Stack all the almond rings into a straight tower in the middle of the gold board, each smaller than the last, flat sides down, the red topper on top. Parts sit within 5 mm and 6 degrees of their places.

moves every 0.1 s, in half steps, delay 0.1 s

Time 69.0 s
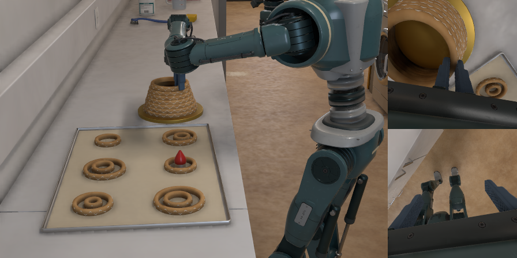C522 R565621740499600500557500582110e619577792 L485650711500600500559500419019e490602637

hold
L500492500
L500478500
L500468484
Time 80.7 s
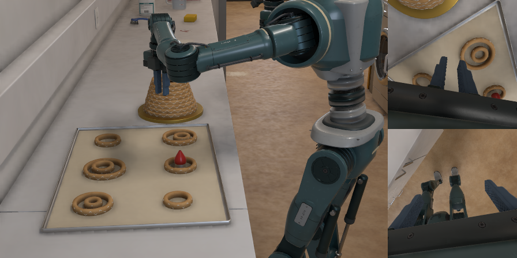C522 R565621740499600500557500582110e619577792 L471643670500600500579500438020e492597596

L465524397500482500500
L465524395498480500500
L467524395498480500500
L467526397500482500500
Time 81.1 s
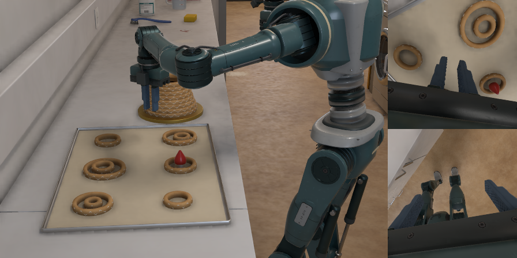C522 R565621740499600500557500582110e619577792 L463648647500600500586500450020e500595580

L467530397500482500500
L467532399500482500500
L467534399500482500500
L467536401500482500500
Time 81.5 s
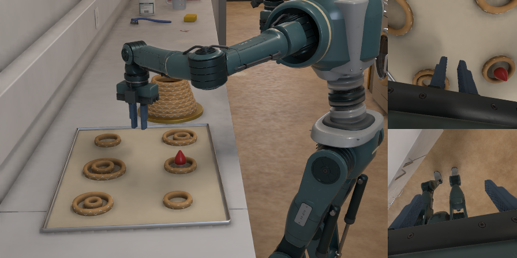C522 R565621740499600500557500582110e619577792 L456655625500600500592500462020e507592570

L467542401500480500500
L470544409500482500500
L478546429500486500500
L485542454498490500500
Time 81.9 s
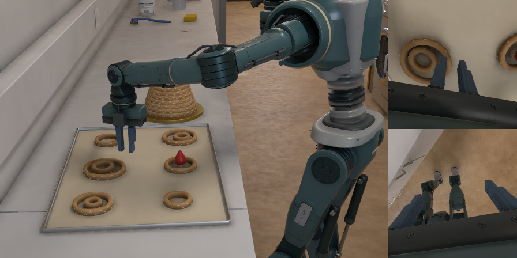C522 R565621740499600500557500582110e619577792 L449664605500600501597500475020e510591566

L493524478498494500500
L496508494
hold
hold
